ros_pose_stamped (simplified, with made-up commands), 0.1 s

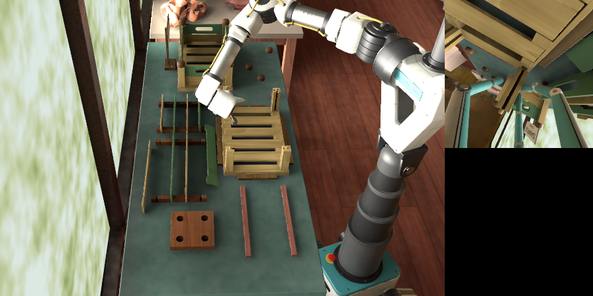R 369 -574 83, -30 -75 -58, 93 -37 -1, 34, tips 0 -48 201, 10 6 199, -10 6 200. Base. Camera 949 829 1328, -27 -65 -71, -93 36 2
pose: {position: {x: 0.3688, y: -0.5740, z: 0.0832}, orientation: {x: 0.735, y: 0.501, z: -0.379, w: 0.254}}
gripper: {position: 0.0342}
thumb: {thumb_x: 0.0000, thumb_y: -0.0475, thumb_z: 0.2014}
index: {index_x: 0.0095, index_y: 0.0058, index_z: 0.1992}
middle: {middle_x: -0.0102, middle_y: 0.0059, middle_z: 0.1995}
base: {forward: 0.0000, left: 0.0000, turn_left: 0.000}

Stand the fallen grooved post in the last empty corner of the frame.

pose: {position: {x: 0.3734, y: -0.5764, z: 0.0854}, orientation: {x: 0.738, y: 0.503, z: -0.374, w: 0.251}}
gripper: {position: 0.0337}
thumb: {thumb_x: 0.0000, thumb_y: -0.0481, thumb_z: 0.2016}
index: {index_x: 0.0092, index_y: 0.0055, index_z: 0.1992}
middle: {middle_x: -0.0103, middle_y: 0.0053, middle_z: 0.1991}
base: {forward: -0.0001, left: 0.0000, turn_left: 0.000}
